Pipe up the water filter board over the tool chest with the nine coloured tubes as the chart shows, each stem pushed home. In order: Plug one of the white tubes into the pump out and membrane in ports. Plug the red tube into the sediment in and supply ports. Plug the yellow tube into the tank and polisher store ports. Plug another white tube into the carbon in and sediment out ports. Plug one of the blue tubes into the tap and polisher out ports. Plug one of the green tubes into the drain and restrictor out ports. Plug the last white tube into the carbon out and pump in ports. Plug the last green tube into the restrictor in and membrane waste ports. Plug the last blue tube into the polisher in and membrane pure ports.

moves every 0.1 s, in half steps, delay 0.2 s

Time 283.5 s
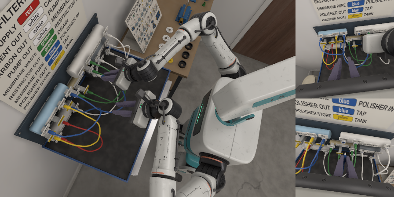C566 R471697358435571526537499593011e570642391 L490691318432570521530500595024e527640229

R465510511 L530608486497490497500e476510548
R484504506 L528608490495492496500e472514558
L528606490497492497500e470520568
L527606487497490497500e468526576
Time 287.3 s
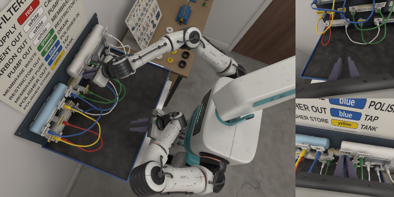C566 R451701363435571525536500593011e559653384 L506735311432572509516503599024e517646252

R500500500
R515486495 L492482492500502500500
R538466486 L476448479500504500500
R560450475 L467424469500504500500
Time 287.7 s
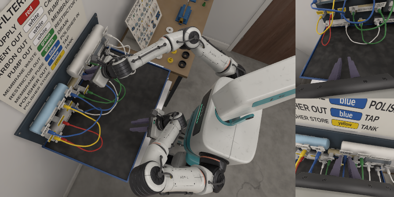C566 R451701362434571525536500593024e559653384 L506734311432573509516503599024e517646252

R573446470e544448514 L466418468502506501500
R582450474e548448514 L465420470504508502500
R586458480e551454519 L464420468503506503500
R592472493500502500500e553460529 L464420468503506503500
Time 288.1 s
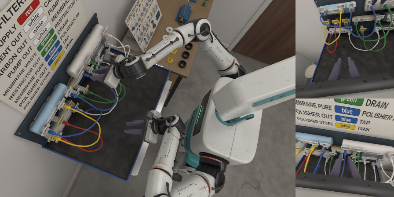C566 R464690357434571525536500593024e566644387 L499718305432572513521502598024e522644232

R594486513500504500500e557468541 L463418469501506503500
R594500530499506497500e558478548 L463420469501506503500
R593510543499506497500e561486551 L463420469502506501500
R591516547499506497500e562492554 L473438476
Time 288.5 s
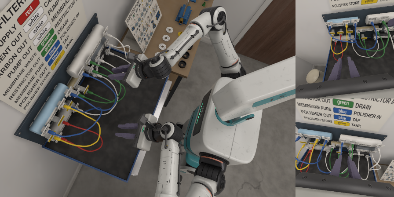C566 R485685357434570526537500593024e578635394 L490700298432571518526500597024e530648212

R591516547499506497500e561496551 L488472488
R590516549501508498500e562500550 L496496498499500502500
R588516548501508498500e564506548
R567512537e550508536
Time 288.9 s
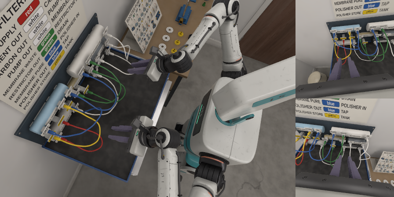C566 R505688367435570529541501591024e593633406 L486689294432571520528499596024e534651205

R532506518
R507504505 L500500500
hold
hold
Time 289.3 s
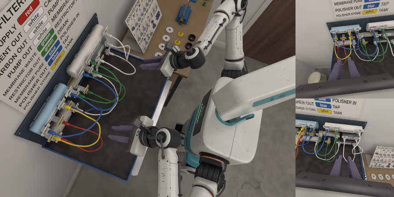C566 R516690374436570531543500590024e603634414 L486690294432570520528500596024e534651205

hold
hold
hold
hold
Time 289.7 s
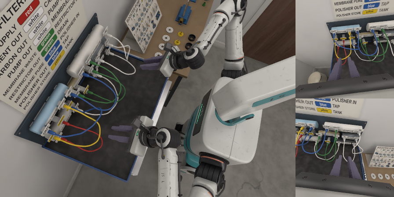C566 R516690374436571531544500590024e603634413 L486690294432570520528500596024e534651205

hold
hold
hold
hold
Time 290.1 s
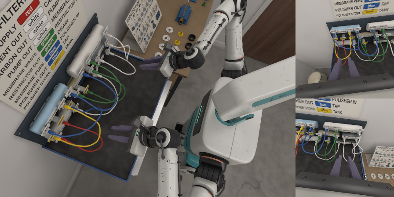C566 R516690373436571531544500590024e603634413 L486690294432570520528500596024e534651206

done
